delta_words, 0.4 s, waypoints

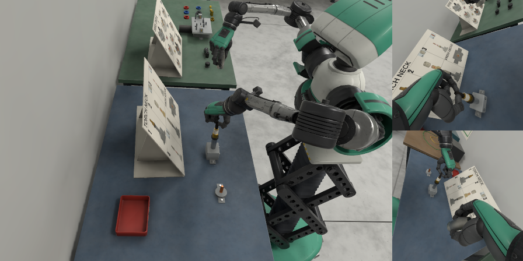R 164 709 1162, -1 100 -1, -56 -1 -83, 21, tips 16 29 124, 24 65 124, 6 64 124, -10 43 56, -22 42 51. L 144 803 870, 1 100 0, 70 -1 -71, 0, tips 18 -36 106, 18 -57 109, 6 -45 63, -10 -43 56, -22 -41 51. Base. Camera 973, 6 69 72, 100 -8 0

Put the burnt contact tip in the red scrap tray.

R right 1 up 1 near 1 tipaway 0 close 15t502517495i498490497m500494498r500499500l500500500 L right 3 up 1 near 2 ccw 45 tipleft 1 close 1t501490494i502513492m500500500r500500500l500500500 B500500500
